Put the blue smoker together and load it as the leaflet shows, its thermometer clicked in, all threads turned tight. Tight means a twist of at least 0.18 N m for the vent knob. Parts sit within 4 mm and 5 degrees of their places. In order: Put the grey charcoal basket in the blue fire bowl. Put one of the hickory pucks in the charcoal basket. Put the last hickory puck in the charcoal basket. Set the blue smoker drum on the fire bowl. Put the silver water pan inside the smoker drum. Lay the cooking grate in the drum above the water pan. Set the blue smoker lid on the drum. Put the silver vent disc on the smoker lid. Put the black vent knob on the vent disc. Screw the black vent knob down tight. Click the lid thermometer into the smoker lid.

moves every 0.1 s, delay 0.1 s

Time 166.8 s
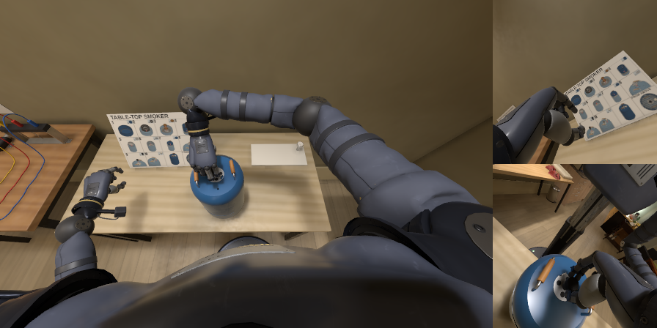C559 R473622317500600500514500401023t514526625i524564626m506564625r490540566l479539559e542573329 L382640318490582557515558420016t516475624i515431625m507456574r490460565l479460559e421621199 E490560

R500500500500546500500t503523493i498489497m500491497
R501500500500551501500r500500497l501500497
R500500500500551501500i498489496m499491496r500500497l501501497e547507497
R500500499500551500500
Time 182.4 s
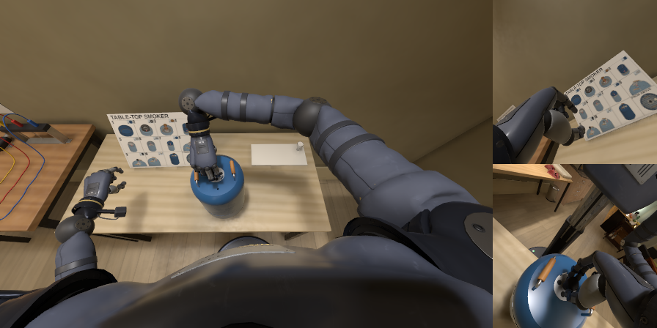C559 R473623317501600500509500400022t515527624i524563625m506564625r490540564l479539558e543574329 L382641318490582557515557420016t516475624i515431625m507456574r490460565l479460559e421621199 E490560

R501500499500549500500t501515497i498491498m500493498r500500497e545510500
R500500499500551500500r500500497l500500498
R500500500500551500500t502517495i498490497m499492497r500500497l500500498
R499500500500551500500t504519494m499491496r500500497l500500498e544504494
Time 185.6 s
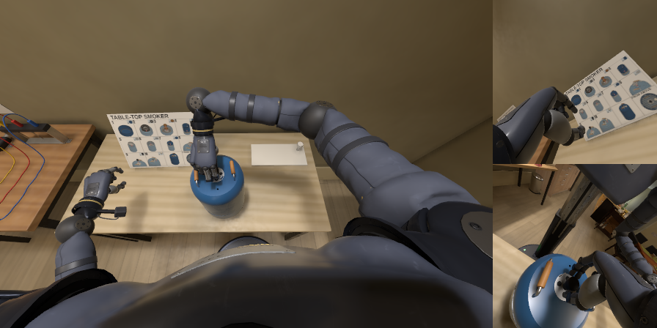C559 R473623317500600499515499401028t515524624i524567626m507568625r490540566l479539559e542574328 L382641318490582557515557420016t516475624i515431625m507456574r490460565l479460559e421621199 E490560

Rt500499500i500494500m500495500
Ri500494500m500495500
R501500500500500500500t500501500i500498499m499500500
Rt501510498i499496498m500498499r500500499l500500499
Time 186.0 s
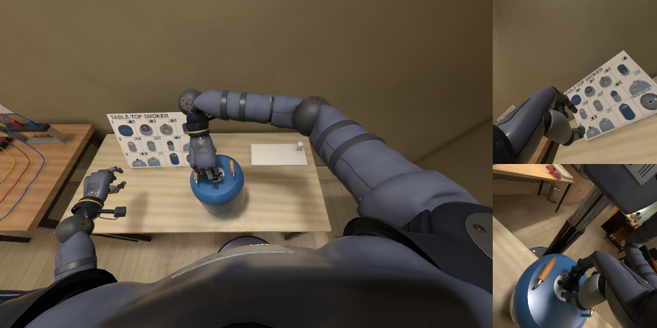C559 R473623317501600500520500402025t515523624i524562626m506564625r490540566l479539559e540573329 L382640318490582557515558420016t516475624i515431625m507456574r490460565l479460559e421621199 E490560

Rt502518496i499493498m500495498r500500497l501500497
Rt502522494i498490497m500491496
Rr500500497l501501497
R501501499t503529490i497485494m499487494r500500497l501500498
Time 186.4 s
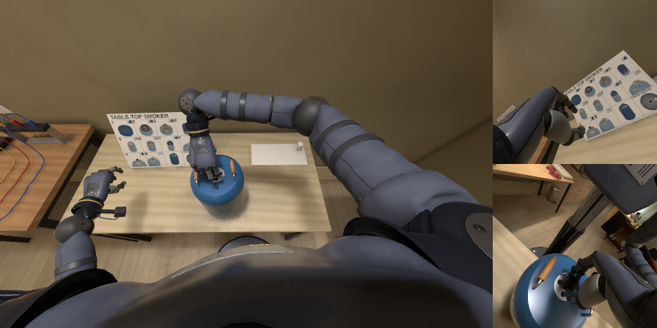C559 R473623317501600500520500402022t515526624i524563626m506563625r490540562l479540556e540573328 L382640318490582557515557420016t516475624i515431625m507456574r490460565l479460559e421621199 E490560

R501503500t504533487i497482493m499485493l500500498
R500505500500507500500t504535486i497482493m499485493r500500497l500500498
R500506500500519500500l500500498
R500506500500527500500r500501497l500501498
R500505500500530500500
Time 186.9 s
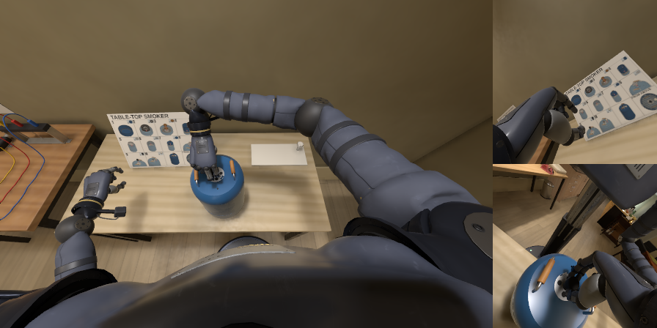C559 R473623318501600500502500400020t515527624i523562625m506563624r490540559l479540553e545575329 L382640318490582557515558420016t516475624i515431625m507456574r490460565l479460559e421621199 E490560

R500505500500530500500
R500505500500531500500r499501498l500501499
R500504500500531500500
R500504500500531500500
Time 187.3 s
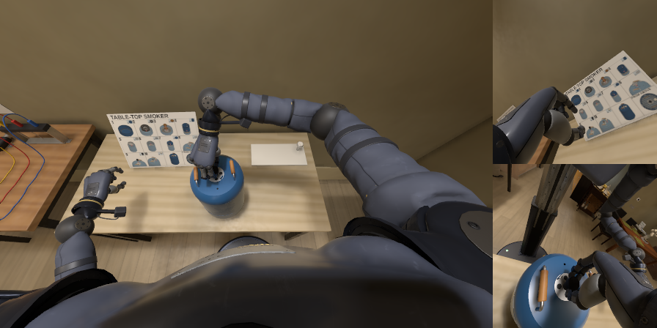C559 R472623318501600500459500409020t514527624i523562625m506563624r490542557l478541552e557578328 L382640318490582557515558420016t516475624i515431625m507456574r490460565l479460559e421621199 E490560

R499505501499530500500
R499505501499530501500
R499504501500531501500
R499505501500531500500t508535486r500501499l500501499
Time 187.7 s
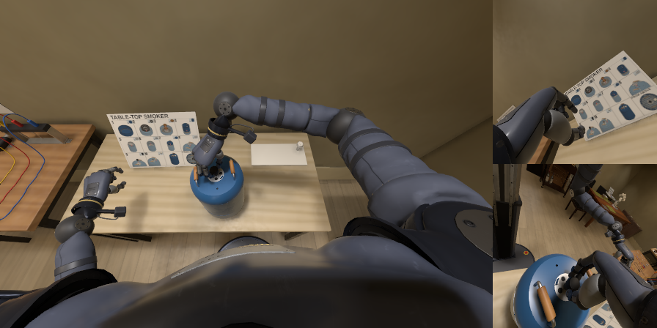C559 R472623318500600499425500434020t512527624i523561625m506563624r490542556l478541552e567580327 L382640318490582557515558420016t516475624i515431625m507456574r490460565l479460559e421621199 E490560

R499505502500524500500
R499504502500513500500
Rt511535486m499483493
R499505502
